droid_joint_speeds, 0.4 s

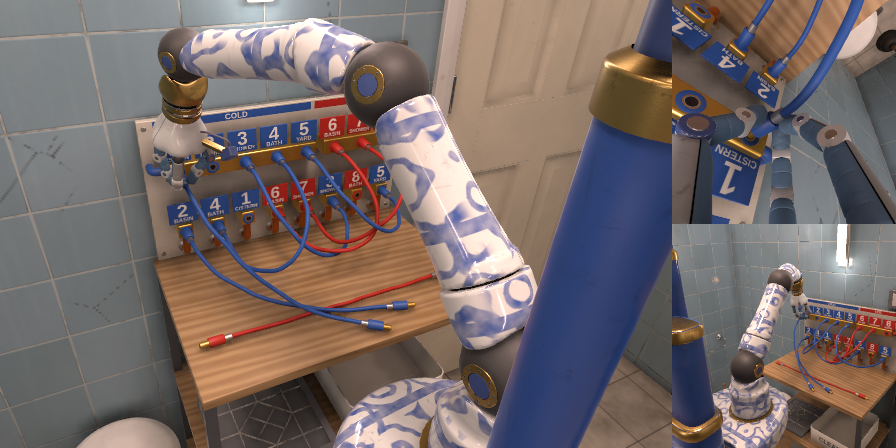R joints -3 39 27 65 -22 62 -70, 665 182 221, 31 6 -95, -15 99 1, 7, tips 0 -26 145, 2 1 145, -7 1 147. Torso joints 462. Base. Camera -172 389 675, 70 -46 -54, -52 -85 4

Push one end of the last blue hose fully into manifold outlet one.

[-0.03, 0.14, -0.01, -0.23, -0.01, 0.09, -0.06, 0.77, 0.000, 0.006, -0.004, -0.005, -0.002, -0.010, 0.004, -0.002, -0.010, 0.000, 0.000, 0.000, 0.000]
